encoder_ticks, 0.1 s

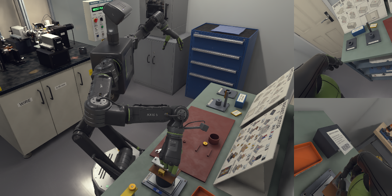R joints 101 80 -109 101 58 -99 118, 392 -551 112, 0 0 -100, -14 -99 0, 0, tips 18 35 106, 19 55 108, 6 44 63, -10 43 56, -22 42 51. L joints 81 82 -38 137 90 -98 52, 333 302 306, 0 0 -100, -100 0 0, 96, tips 15 12 123, 21 -106 124, 4 -106 125, -13 -107 122, -28 -104 102. Torso joints 437. Base. Camera 376 -1083 775, -13 84 -53, 99 15 -1
3195,2962,806,3200,2706,920,3396,0,18,35,106,19,55,108,6,44,63,-10,43,56,-22,42,51,2967,2987,1611,3602,3076,934,2635,96,15,12,123,21,-106,124,4,-106,125,-13,-107,122,-28,-104,102,437,0,0,2048

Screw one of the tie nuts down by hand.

3196,2868,786,3062,2841,820,3627,0,18,40,103,20,49,104,6,45,63,-10,43,55,-21,41,51,2969,2985,1612,3601,3077,932,2636,96,15,12,123,21,-106,124,4,-106,125,-13,-107,122,-28,-104,102,436,0,0,2048
